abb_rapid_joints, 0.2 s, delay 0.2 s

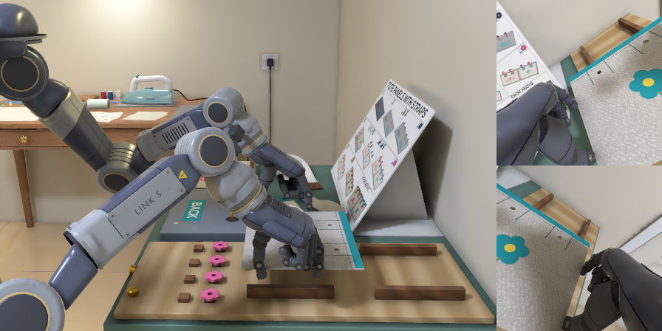R joints 10 45 -45 84 12 -82 40, 592 -40 73, 3 11 -99, 100 -1 3, 47, tips 14 4 124, 14 89 125, 6 44 74, -10 40 66, -21 39 59. L joints 35 42 -45 90 25 -79 20, 593 201 74, 4 -10 -99, -100 0 -4, 46, tips 13 -6 124, 15 -89 126, 7 -44 74, -9 -41 66, -21 -39 59. Torso joints 532. Base. Camera 561 -758 473, -4 95 -30, 100 4 -1
T_ROB_R: MoveAbsJ [9.7,45.0,-44.5,84.4,12.5,-81.8,40.2], vmax, fine, tool0;
T_ROB_R: g_MoveTo 47.3;
T_ROB_R: Set_thumb [14.0,3.9,124.1];
T_ROB_R: Set_index [14.5,88.9,125.2];
T_ROB_R: Set_middle [6.1,43.5,74.0];
T_ROB_R: Set_ring [-9.5,40.4,66.1];
T_ROB_R: Set_little [-20.9,38.8,59.1];
T_ROB_L: MoveAbsJ [34.5,42.2,-45.4,89.7,24.9,-79.1,19.6], vmax, fine, tool0;
T_ROB_L: g_MoveTo 45.6;
T_ROB_L: Set_thumb [13.4,-5.8,124.2];
T_ROB_L: Set_index [14.6,-89.2,125.7];
T_ROB_L: Set_middle [6.6,-43.7,73.7];
T_ROB_L: Set_ring [-9.5,-40.6,65.5];
T_ROB_L: Set_little [-21.2,-38.7,59.2];
Set_torso [532.1];
Set_base [0.0,0.0,0.0];

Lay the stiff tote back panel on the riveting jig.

T_ROB_R: MoveAbsJ [9.2,36.4,-49.8,100.9,5.8,-91.9,46.9], vmax, fine, tool0;
T_ROB_R: g_MoveTo 46.9;
T_ROB_R: Set_thumb [18.8,4.6,124.0];
T_ROB_R: Set_index [16.7,89.7,125.2];
T_ROB_R: Set_ring [-9.6,40.5,65.8];
T_ROB_R: Set_little [-20.7,38.8,59.1];
T_ROB_L: MoveAbsJ [47.0,29.3,-47.0,108.8,23.4,-87.8,13.0], vmax, fine, tool0;
T_ROB_L: g_MoveTo 36.7;
T_ROB_L: Set_thumb [15.6,-10.8,124.2];
T_ROB_L: Set_index [15.3,-83.3,125.7];
T_ROB_L: Set_middle [6.6,-43.7,68.4];
T_ROB_L: Set_ring [-10.2,-40.6,60.3];
T_ROB_L: Set_little [-20.2,-39.8,54.4];
Set_base [0.0,0.2,0.0];
